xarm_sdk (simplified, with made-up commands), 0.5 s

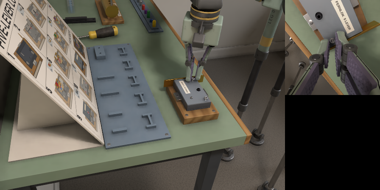R 686 46 62, 0 0 -100, 67 -74 0, 8. Camera 1123 472 467, -43 -65 -63, -85 53 3
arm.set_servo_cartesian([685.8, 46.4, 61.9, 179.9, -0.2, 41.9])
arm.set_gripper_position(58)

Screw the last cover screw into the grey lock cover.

arm.set_servo_cartesian([683.6, 49.9, 58.8, 179.9, 0.1, 9.9])
arm.set_gripper_position(2)
